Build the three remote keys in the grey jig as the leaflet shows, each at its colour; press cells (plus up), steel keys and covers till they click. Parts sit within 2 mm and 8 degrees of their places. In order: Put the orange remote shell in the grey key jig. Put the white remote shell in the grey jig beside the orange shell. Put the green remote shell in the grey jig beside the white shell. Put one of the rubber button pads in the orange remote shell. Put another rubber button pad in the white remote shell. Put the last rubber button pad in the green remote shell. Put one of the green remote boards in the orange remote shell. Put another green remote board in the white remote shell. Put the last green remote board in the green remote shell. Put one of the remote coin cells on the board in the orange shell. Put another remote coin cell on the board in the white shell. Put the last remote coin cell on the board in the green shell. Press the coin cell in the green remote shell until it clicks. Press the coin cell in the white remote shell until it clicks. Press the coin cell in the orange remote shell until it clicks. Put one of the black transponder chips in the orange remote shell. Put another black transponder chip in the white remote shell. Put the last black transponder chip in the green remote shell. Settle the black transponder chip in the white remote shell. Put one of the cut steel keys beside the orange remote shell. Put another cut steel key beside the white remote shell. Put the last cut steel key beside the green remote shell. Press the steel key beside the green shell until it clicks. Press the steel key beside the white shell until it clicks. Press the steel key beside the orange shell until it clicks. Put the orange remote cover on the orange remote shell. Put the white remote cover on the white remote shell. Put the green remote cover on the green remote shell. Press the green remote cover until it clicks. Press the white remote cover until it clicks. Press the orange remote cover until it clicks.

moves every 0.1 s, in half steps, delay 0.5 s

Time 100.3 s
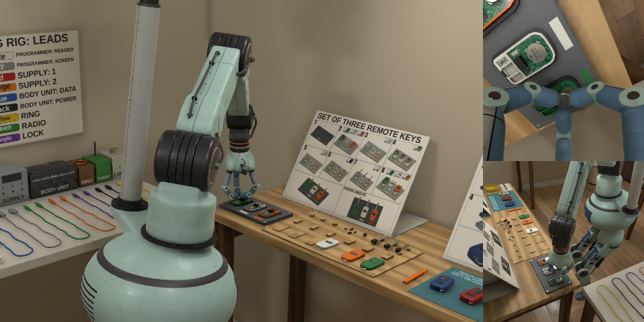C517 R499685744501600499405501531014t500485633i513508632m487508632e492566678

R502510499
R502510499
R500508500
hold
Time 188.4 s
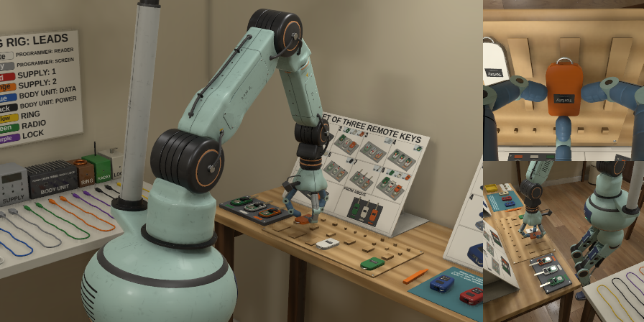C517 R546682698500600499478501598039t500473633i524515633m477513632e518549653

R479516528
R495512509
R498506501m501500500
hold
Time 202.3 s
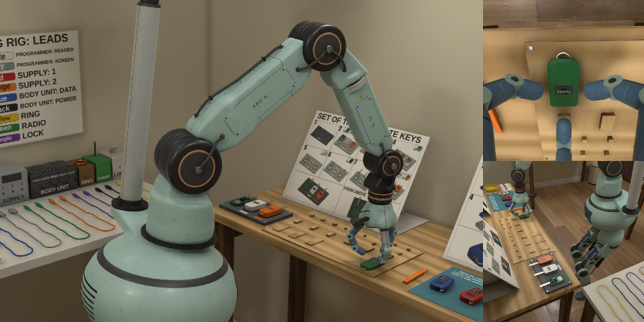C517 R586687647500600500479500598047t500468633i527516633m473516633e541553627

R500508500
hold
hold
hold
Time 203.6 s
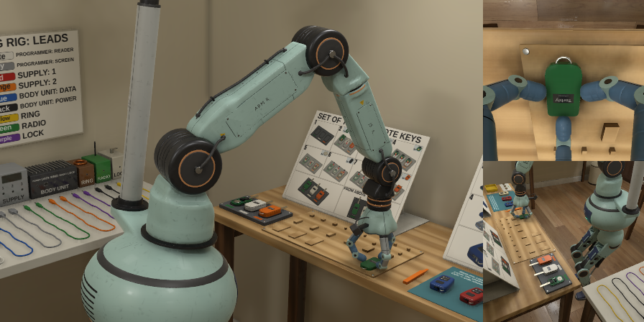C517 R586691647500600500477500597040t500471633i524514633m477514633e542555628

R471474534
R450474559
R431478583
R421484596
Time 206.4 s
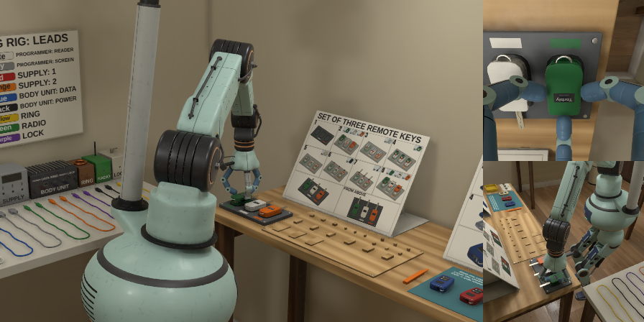C517 R503686749500600499477501597039t500472633i525514633m478513632e494570680

R503510500
R500508500
hold
hold
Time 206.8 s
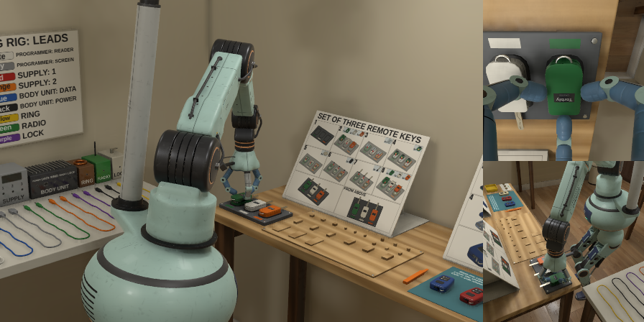C517 R503686749500600500477500597039t500472633i525514633m478514632e494570680

hold
Rt500502499i498498499
Rt500501500i499500500
Rt500498500i502501500m498501500
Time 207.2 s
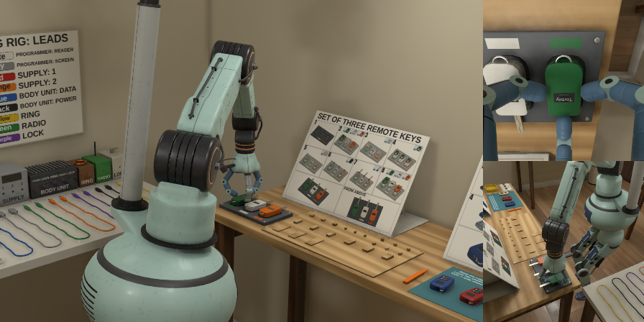C517 R503687749500600500478500598039t500472633i525514633m478513632e494571680

Rt500496500i503502501m496502500
Ri503502500
Ri501501500
Rm498501501
hold
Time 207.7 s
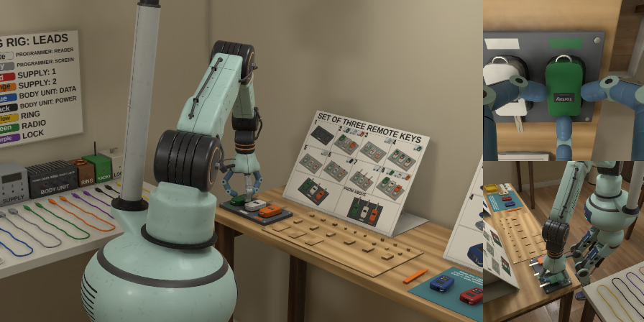C517 R503687749500600500478500598039t500472633i525514633m478513632e494571680

R500496500m498500501
R500488500
R506472498m499500500
R515454493
R525448487
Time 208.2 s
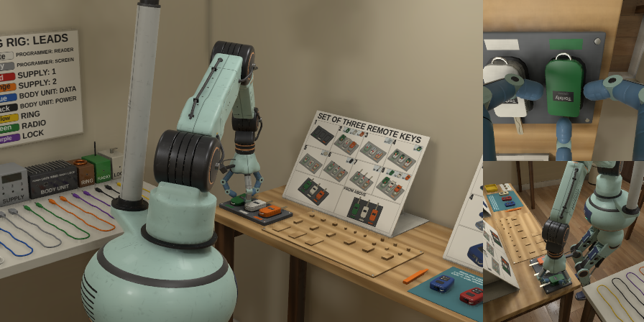C517 R503688749500600500478500598046t500468633i527516633m474516632e494572681

R539452481
R542470481
R533490486
R518504490
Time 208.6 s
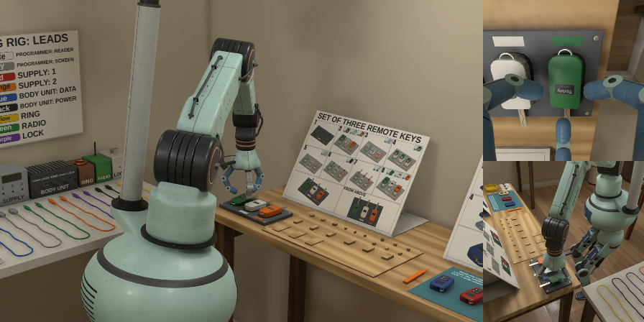C517 R504683748500600500478500597047t500468633i527516633m473515633e494570680

R507502496
hold
R500500500
hold
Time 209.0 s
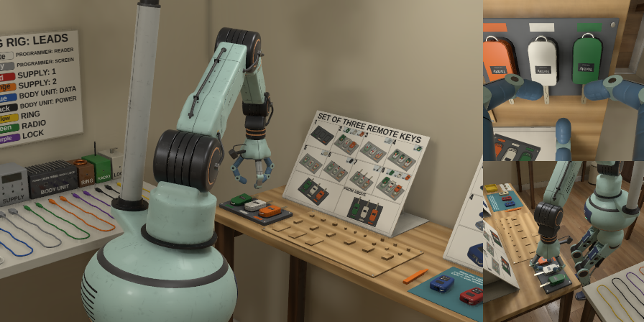C517 R512675745500600500478500598047t500468633i527516633m473516633e498563675

R490504503
R475506510
R466512515500498500500
R463518515
R467526514
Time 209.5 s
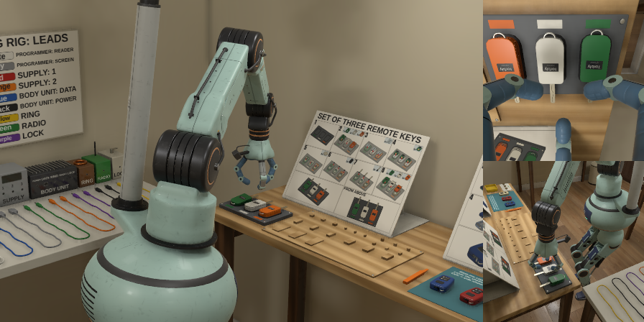C517 R514675744500600500478500598047t500468633i527516633m473516633e499563674

R473530512500498500500
R482532507
R490526503502498499500
R496520501
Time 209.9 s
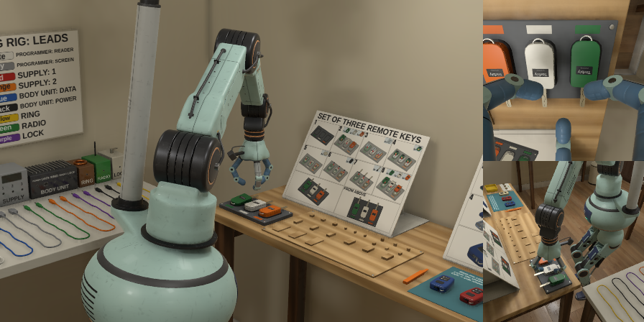C517 R509677746500600500477500597047t500468633i527516633m473516633e497564676

R500516500
R500514500
R500510500
R500506500
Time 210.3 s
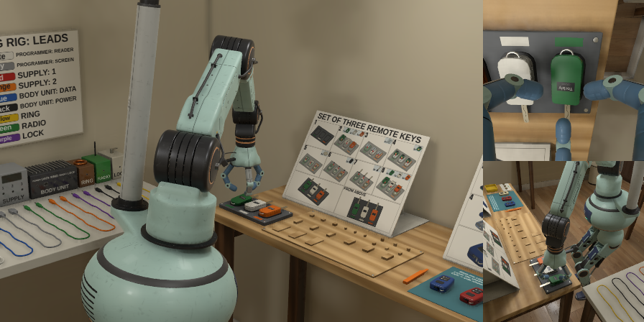C517 R503683748500600499476501597047t500468633i527516633m473516633e494569679

hold
hold
hold
Rt500504500i496498500m504498500
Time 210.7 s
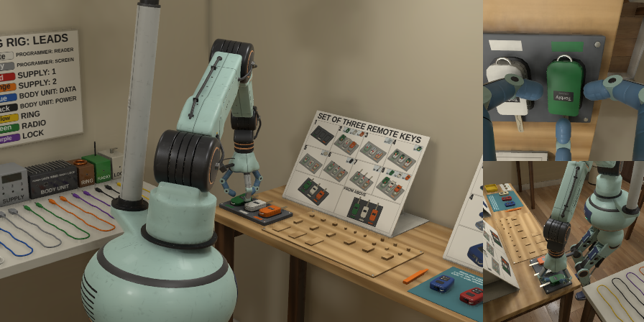C517 R503687748500600500476500597047t500468633i527516633m473516633e494571680

hold
Ri495497500m504498500
Rt500502499i499499499m501500499
Rt500504498i497498498m503498498
Rt500504498i497498498m504498498
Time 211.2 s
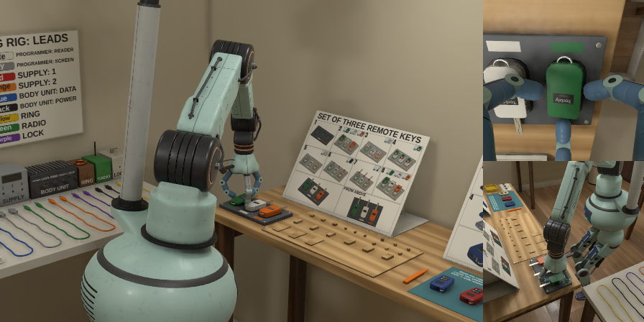C517 R503688748500600500476500597047t500468633i527516633m473516633e494571680

Rm503498499
Rt500499501i500500501m500500501
Rt500501501i498499500m502499500
Rt500499501i500500501m500500501
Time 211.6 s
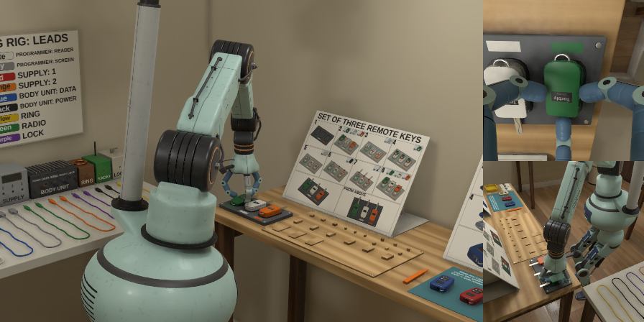C517 R503688748500600500476500597038t500472633i523514633m477514633e494571680

R500498500t500502499i497498499m503498499
R500494500t500500501i501501501m499501501
R501490502t500500501
R501492502500504500500i502501501m498501501
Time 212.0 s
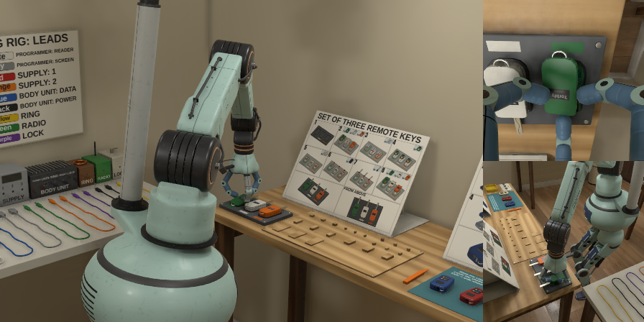C517 R503688748500600500476500597033t500475632i521512632m479512631e494571680

R501494502
hold
hold
hold
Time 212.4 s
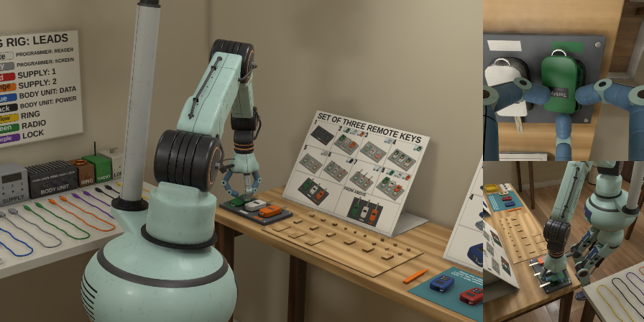C517 R503687748500600500476500597030t500476632i519511632m481511631e494571680

R500494500t500491502i508505503m492505503
R500486497501504502500
R501486492507516505500i507504502m493504502
R502490483515530508500
R503496479520540512500t500499500
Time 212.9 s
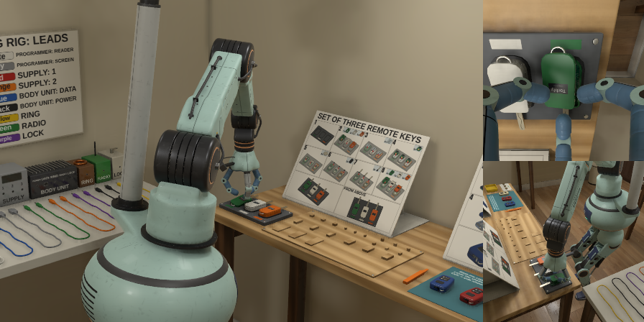C517 R503686748500600500477500597033t500476633i521512632m479512632e494570680

R503500479521544513500t500499500
R502506480520542515500
R501510486519536513500
R502508493510520509500
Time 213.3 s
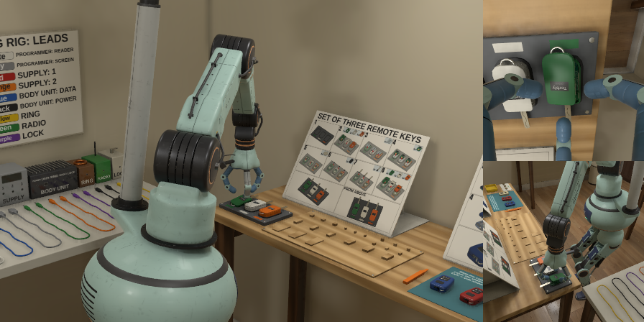C517 R503684747498600504485496599050t500467635i528517635m472517635e494567678

R500504497503506503500
hold
R500500500
hold
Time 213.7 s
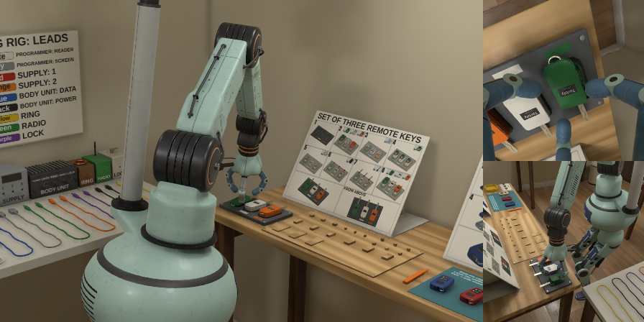C517 R503684744493598519514482597051t500466635i529517635m471517635e498559673

R500506503
R498514504
R498516504
R498512504
R498510501
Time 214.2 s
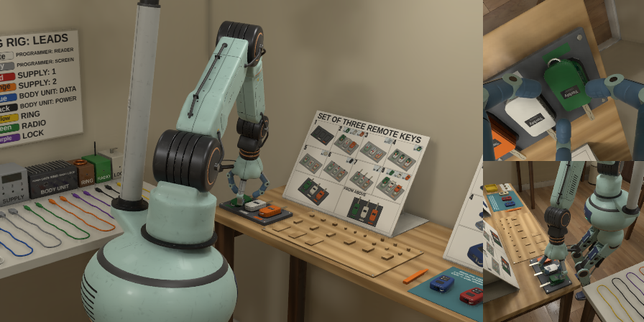C517 R503685743492597524524479595052t500466635i529517635m471517635e499558672

R498506501
hold
R500500500
hold
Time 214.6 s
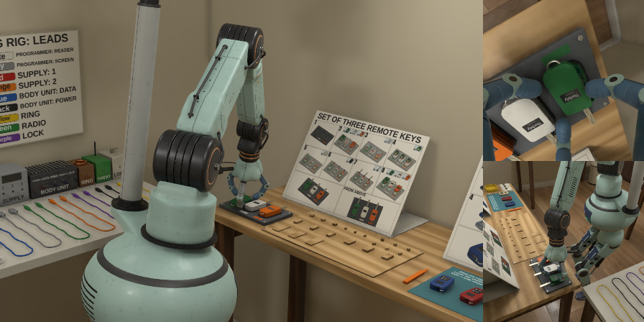C517 R503687744492597524524479595052t500466635i529517635m471517635e499560673

hold
hold
Rt500501499i498499497m502499497
Rt500505498i496498498m504498498
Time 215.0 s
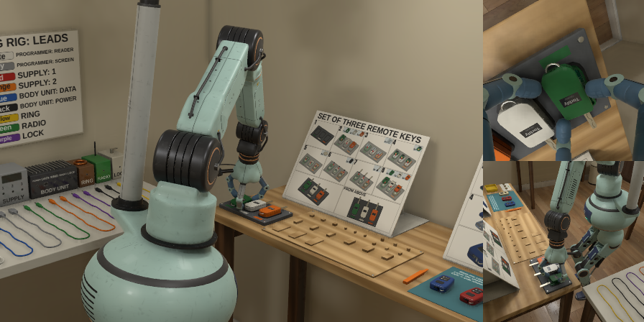C517 R503688744492597524524479595052t500466635i529517635m471517635e499561673

Rt500505498i496498498m504498498
Ri496498500m503498500
Rt500498501i499499499m501499499
R500502500t500499501i496497498m504498498
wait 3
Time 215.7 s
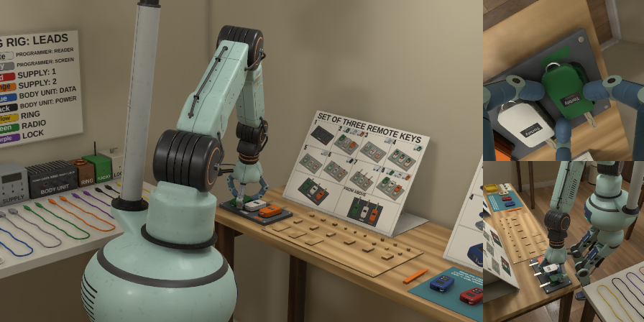C517 R503688744492597524524479595045t500470633i527516633m474515633e499561673

R500498500
R500494500
R500492500i495498498
R500490500t500501499
R492488496495502497500
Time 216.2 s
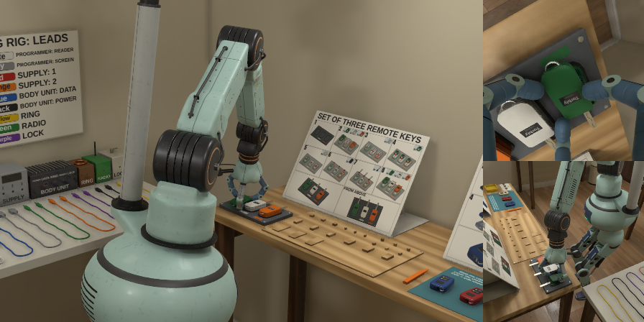C517 R503688744492597524524479595045t500469634i527515633m474514633e499561673

R484482493486502496500
R474482490479502494500
R471488487475504492500
R474496488475504492500
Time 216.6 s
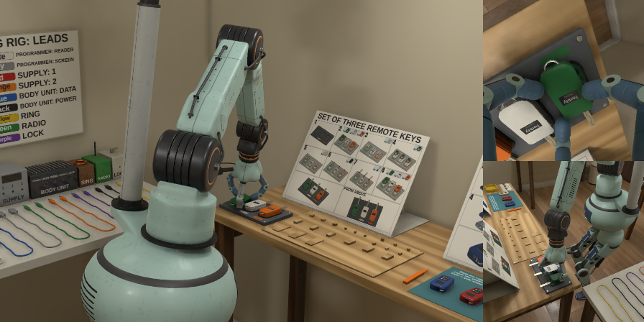C517 R503687744492597524524479595045t500469634i527514633m474514632e499561673

R480504491478504492500
R488506495486502496500
hold
hold
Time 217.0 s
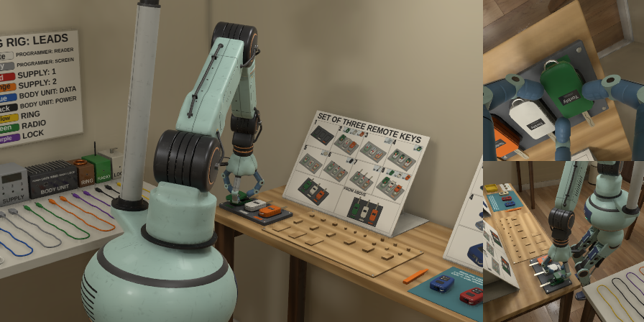C517 R499684742496599513525489596044t500469634i527514633m474514632e495559673

R513498513
R527496527500498500500
R536498530
R536502530500498500500
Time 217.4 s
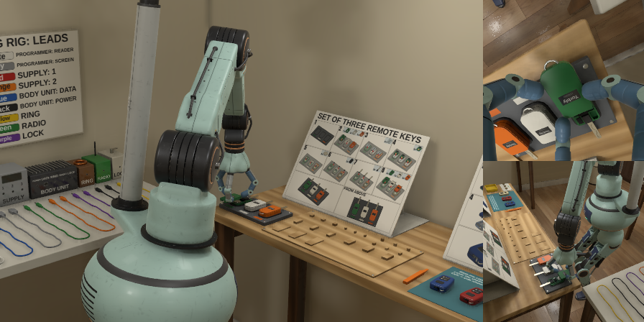C517 R496684740500600500526500596044t500469634i527514633m474514632e491562676

R525508521
R512512511502498499500
R503510503
hold
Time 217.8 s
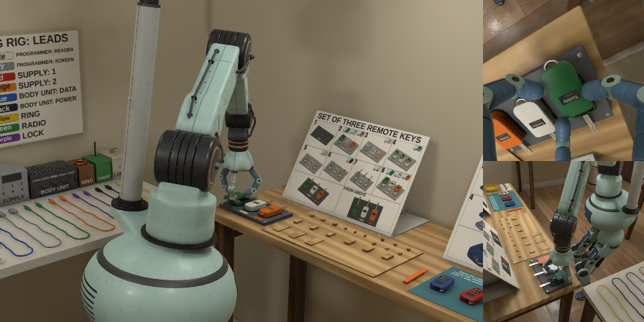C517 R499684743500600500526500597044t500469634i527514633m474514632e492564677

hold
Rt500501500
hold
R501504502
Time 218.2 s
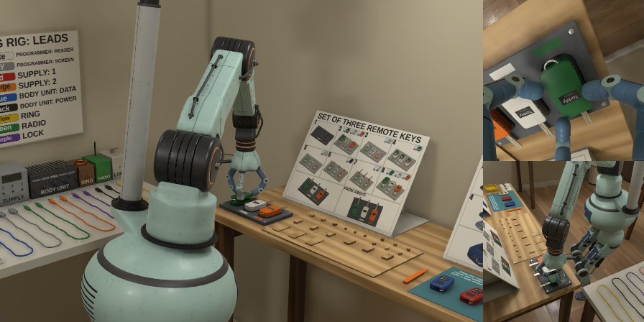C517 R504686747500600500524500597044t500469634i527514633m474514632e494569679

R501508502
R500510500
R500508500
Rt500502499m503499499
Rt500504498i495497499m504498500
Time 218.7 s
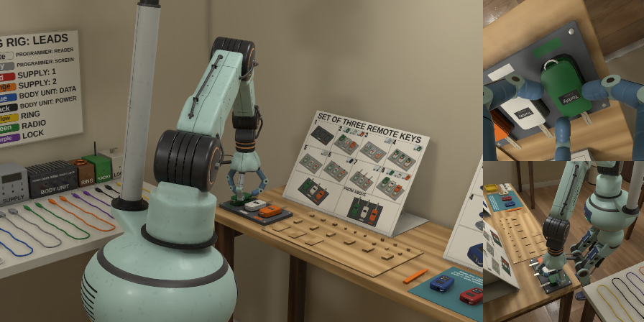C517 R504686747500600500524500597044t500469634i527514633m474514632e494569679

hold
hold
Rm500500501
Rt500501499i496496498
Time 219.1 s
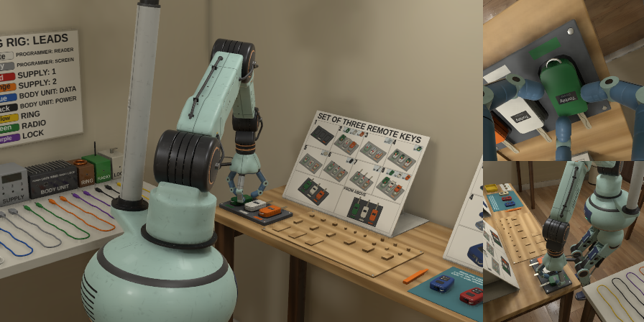C517 R504687747500600501524499597041t500469634i525514632m477513631e494570680

Ri497496499m498501501
Ri498497499m499501500
Rt500501500i500499500m499500500
Rt500498500i501501500m499501500
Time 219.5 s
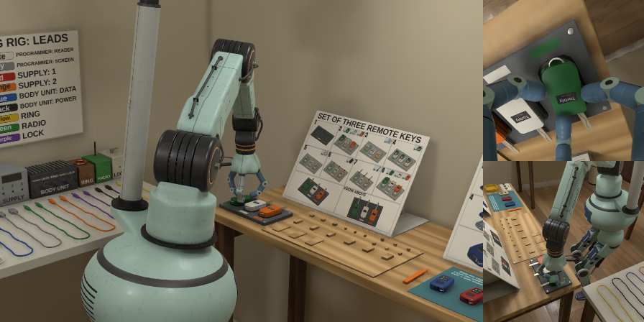C517 R504687747500600501524499597037t500471633i524515633m480512631e494570680

Rt500496500i503502500m497502500
Rt500497500i503502500
Rt500498500
R498500501500496500500i501500500
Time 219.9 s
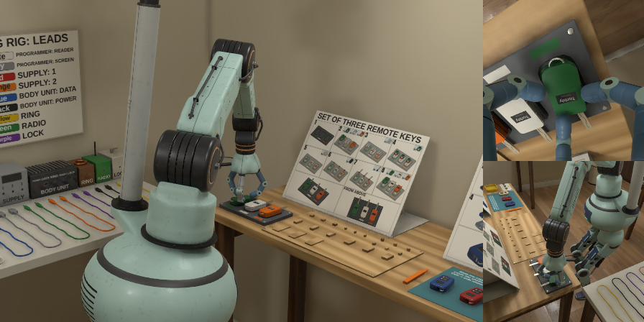C517 R504687747500600501524499597038t500471632i524515633m480512631e495570680

R498500501500488500500
R498500504500480500500
R498500504500474500500
R498500504500472500500
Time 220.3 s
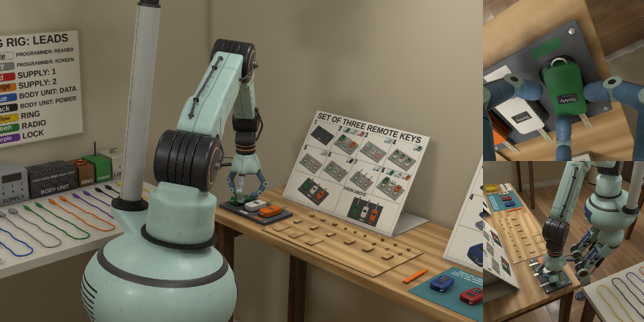C517 R504688747500600500524500597044t500468633i527517633m477513631e495570680

R498500504500474500500
R498500504500478500500
hold
hold
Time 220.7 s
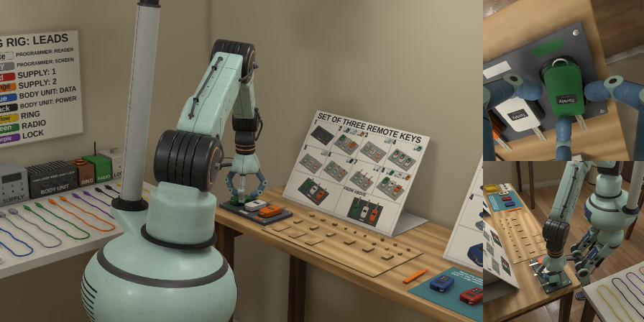C517 R504688748500600500514500599045t500468633i527517633m477514631e494571680

R499498498
R497496500
R497494500
R500492500m497502501
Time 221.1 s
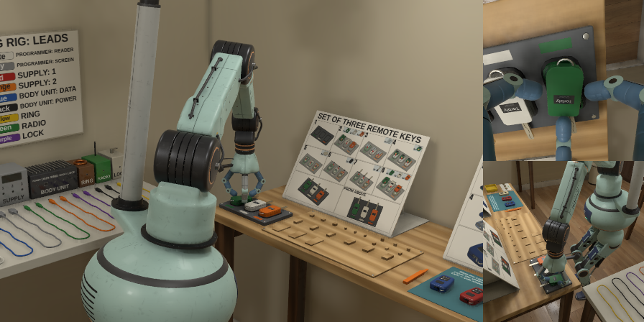C517 R503688748500600500496500600045t500468633i527517633m477514631e494571680

Rt500501500i500499500
Rm497502501
Rm498501501
hold
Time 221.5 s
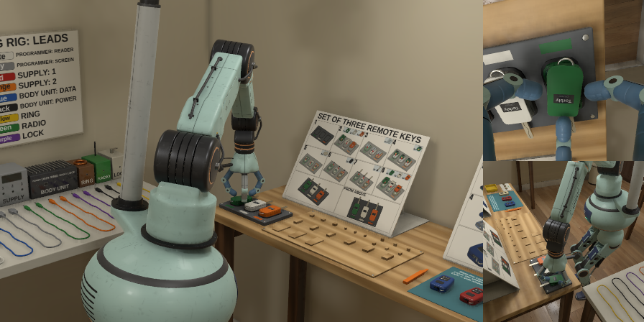C517 R503687748500600500496500600045t500468633i527517633m477514631e494571680

hold
R501504502500506500500m499500500
R501506502500512500500
R501508502
R500506500
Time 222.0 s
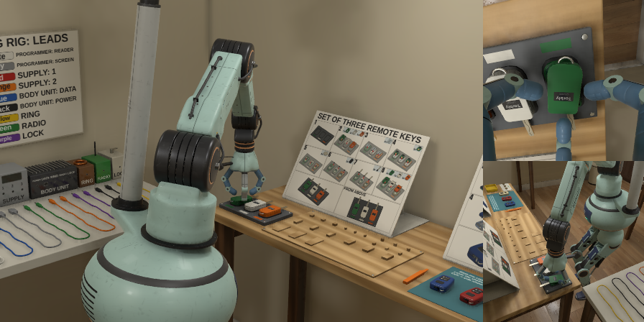C517 R503686748500600500496500600046t500468633i527516633m474515632e494570680

R500504500
hold
hold
hold
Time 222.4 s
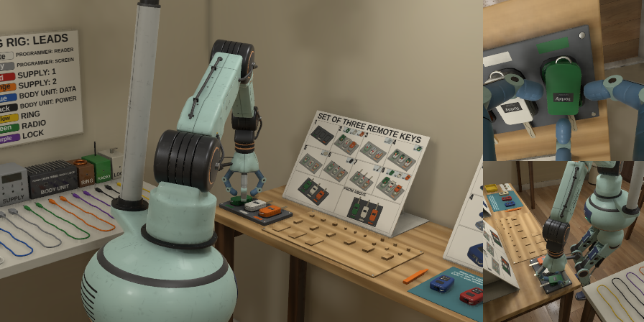C517 R503687749500600500501500600047t500469633i527516633m473516632e494571680

Rt500504500i496498500m504498500
hold
Ri495497500m504498500
Ri499499500m501500500
Rt500504499i497498498m503498499
hold
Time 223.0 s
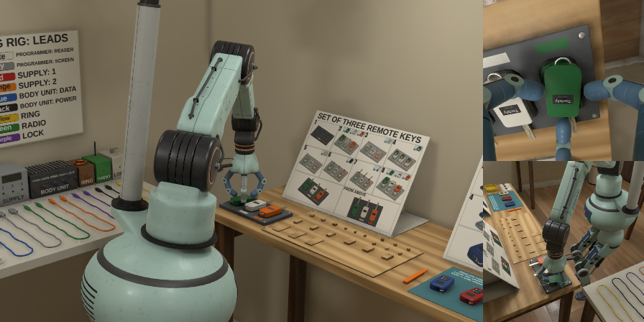C517 R503688749500600500501500600047t500469633i527516633m473516632e494571680

R500498500
R500492500i497497498
R498490501500486500500
R497492503499458498500m501499499
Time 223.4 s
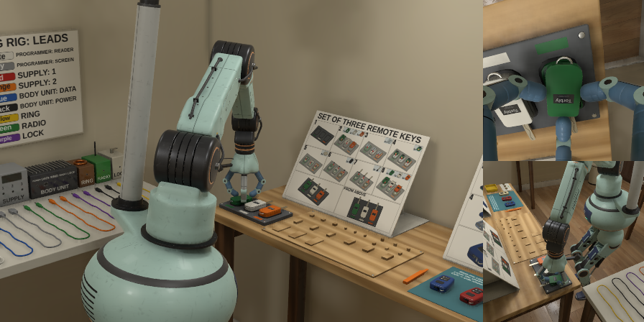C517 R503688749500600500501500600040t500472633i524514633m476514633e494571680

R497496503499454498500
R498500501500476500500
Rm502499499
Ri497496498
